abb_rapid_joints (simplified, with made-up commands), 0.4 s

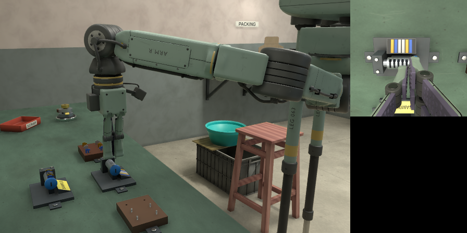R joints -8 103 84 72 80 99 133, 756 -295 900, 0 0 -100, 32 95 0, 2. Torso joints 583. Camera 1151 274 1158, -71 -66 -25, -68 73 0
MoveAbsJ [-7.9,102.6,84.3,72.3,79.9,99.2,132.8], v10, fine, tool0;
g_MoveTo 1.7;
Set_torso [582.9];

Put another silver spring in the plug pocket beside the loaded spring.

MoveAbsJ [-7.9,101.9,84.6,72.9,80.2,98.5,132.5], v30, fine, tool0;
g_MoveTo 0.0;
